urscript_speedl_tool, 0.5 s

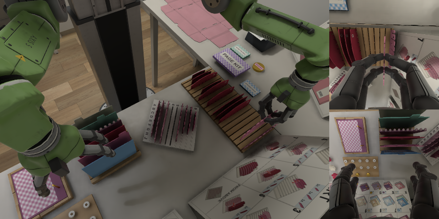R -176 425 111, 0 100 0, 83 0 56, 126, tips 18 -74 147, 18 74 147, -18 74 147, -18 -74 147. L 359 529 302, -6 99 -10, 55 -5 -83, 0, tips 18 6 145, 18 -6 145, -18 -5 146, -18 6 145. Base. Camera 654, 3 86 51, 100 -4 0

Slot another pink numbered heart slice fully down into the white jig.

speedl(in_tool([0.001, -0.001, 0.000, 0.00, 0.00, 0.00]), a=5) # right
rq_move(0) # right
set_thumb([0.000, 0.000, 0.000]) # right
set_index([0.000, 0.000, 0.000]) # right
set_middle([0.000, 0.000, 0.000]) # right
set_ring([0.000, 0.000, 0.000]) # right
speedl(in_tool([-0.178, -0.145, -0.032, -0.03, 0.01, -0.58]), a=5) # left
rq_move(255) # left
set_thumb([0.000, 0.000, 0.000]) # left
set_index([0.000, 0.000, 0.000]) # left
set_middle([0.000, 0.000, 0.000]) # left
set_ring([0.000, 0.000, 0.000]) # left
set_base([0.000, 0.000, 0.000])
